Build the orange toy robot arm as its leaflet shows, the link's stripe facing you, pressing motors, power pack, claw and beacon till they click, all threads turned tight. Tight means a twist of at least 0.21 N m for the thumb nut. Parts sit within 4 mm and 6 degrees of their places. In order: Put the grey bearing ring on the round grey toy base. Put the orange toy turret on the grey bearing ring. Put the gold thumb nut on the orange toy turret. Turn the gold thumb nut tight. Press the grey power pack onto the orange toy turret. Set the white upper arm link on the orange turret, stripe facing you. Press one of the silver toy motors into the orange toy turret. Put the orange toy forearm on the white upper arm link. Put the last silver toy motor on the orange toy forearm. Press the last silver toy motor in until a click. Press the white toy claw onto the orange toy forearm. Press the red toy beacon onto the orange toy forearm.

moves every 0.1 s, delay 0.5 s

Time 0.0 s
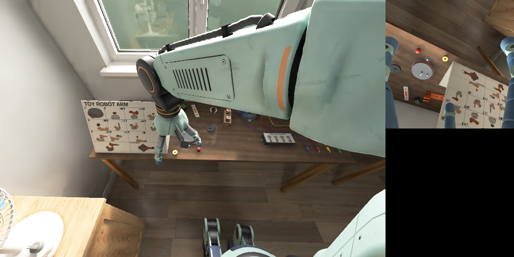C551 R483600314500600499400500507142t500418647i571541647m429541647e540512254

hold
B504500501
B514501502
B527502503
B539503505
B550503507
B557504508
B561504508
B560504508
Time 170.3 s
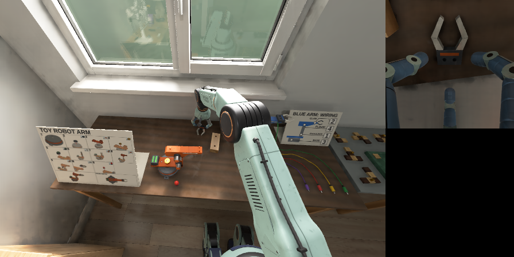C551 R514670396503599513429493570068t500458647i536521647m464521647e531570311

R500502500t500512500i490494500m510494500
hold
Rt500512500i490494500m510494500
Rt500512500i490494500m510494500
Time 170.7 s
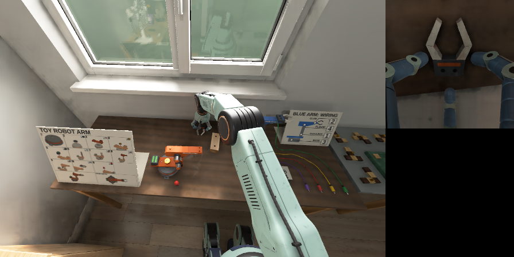C551 R514678397503599513429493570068t500458647i536521647m464521647e531576313

Rt500499500i501500500m510494500
Rm511494500
Rt500504499i497497499m506497500
R500502500t500514496i486491495m507496495
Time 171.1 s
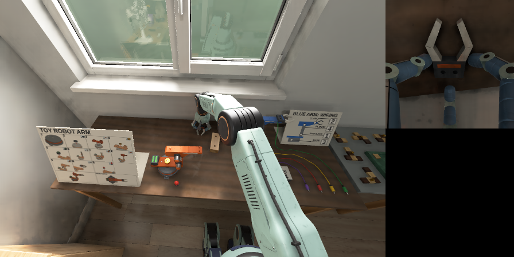C551 R514678397503599513429493570052t500466647i530517647m470517647e531577313

Rt500522493i476486490m516491489
Rt500526489i470481484m523486483
Rm521487486
Ri472479485m517490490
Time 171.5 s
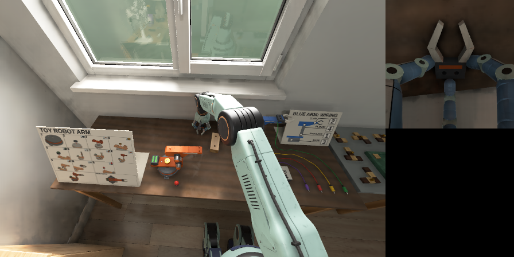C551 R514678397503599513429493570042t500468647i529518647m482511647e531577313

hold
hold
R499502496i473478485
R498501493
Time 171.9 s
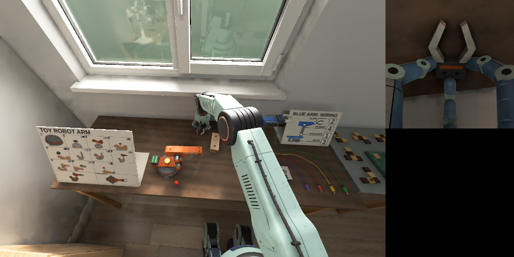C551 R514678397503599514429493570035t500471647i526519647m486508643e531577313

R496501488499500500500i474477484m518490489
R495501485
R495501484
R495501485i475476485
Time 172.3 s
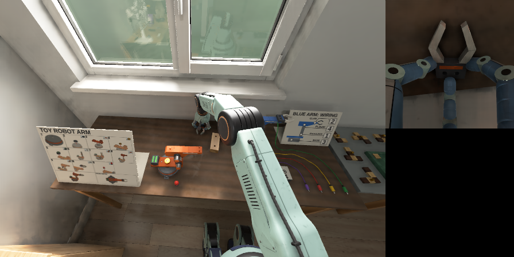C551 R514678397503599514429492570035t500472647i525519646m486509644e531576313

R496501487t500522491i477477487m515492492
R498501491t500517493i481482490m512493493
R499501495t500506498i493494498m504498498
Rt500499500i500501500m499501500
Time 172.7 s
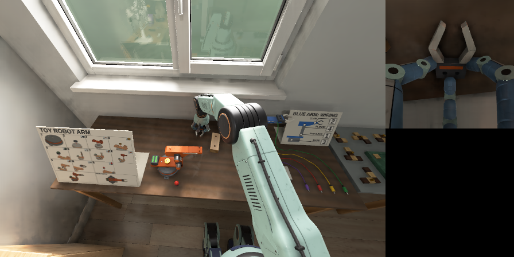C551 R512678392503599514429493570035t500472646i525519646m486509644e530572312

Rt500497500i502502500m497502500
Rt500495500i504502500m495503501
R500501500t500489499i510503499m481511502
Rt500492500i509501500m478512503
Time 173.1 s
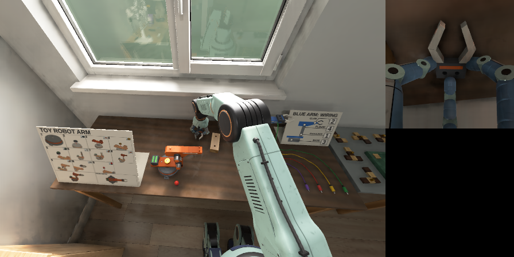C551 R511678387503599514429493570035t500471647i526519647m486509644e529567310

Ri507500500m484509502
Rt500499500i504499500m495503501
R500500501496501501500i502499500
R500500502493501502500t500504499i495496499m507496499
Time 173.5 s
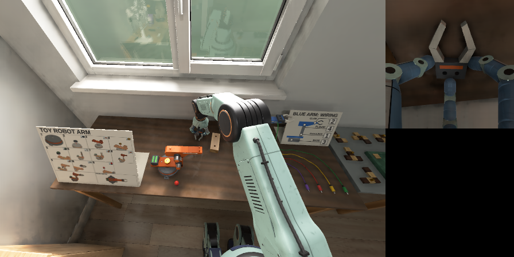C551 R511678387503599513429493570044t500466647i529521647m482511644e529567310

R500501503492501502500t500510498i487493497m512493497
R500502503492502502500t500514497i481489495m518490494
R499501502495501502500t500497501i503502501m496502501
R499500500498500501500t500493502
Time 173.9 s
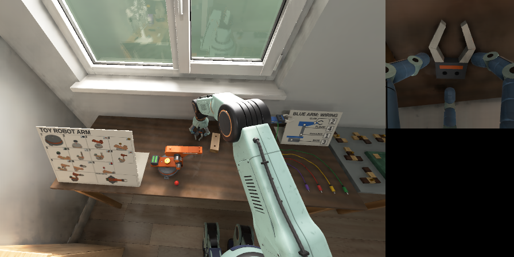C551 R511678387503599512429493570066t500460646i536521646m465521647e529567310

Rt500492501i510503502
R500500500t500497501i504502501m495503501
Ri501500500
R501500502500502500500t500501500
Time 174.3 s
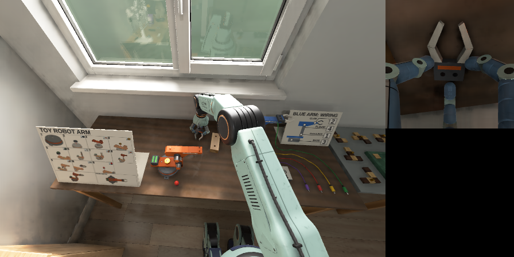C551 R511679388500600501431499572043t500467645i526517644m479513643e530574312

R501500502500504500500t500506500i495497500m505497500
R501501502t500513499i490494500m510494500
Rt500513500i490494500m510494500
R500500500t500513500i490494500m510494500
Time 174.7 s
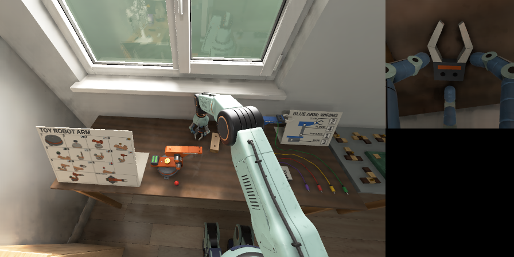C551 R510679388500600500431500572063t500460647i535520647m467519647e530576313

Rt500499500i501500500m511494500
Rt500497499m511494500
Rt500509497i492493497m504498498
Rt500520494i480488493m510494493
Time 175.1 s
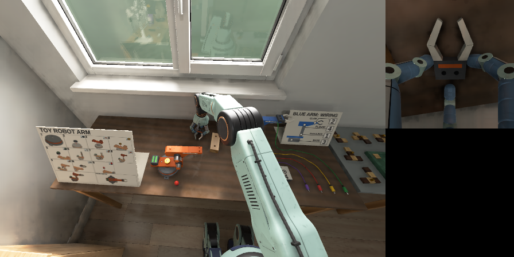C551 R511679388500600500433500574048t500468647i529517647m473516647e530577313

Rt500523492i476486490m512492491
Ri477483489m513491491
Rt500519493i479481490
Ri480481490
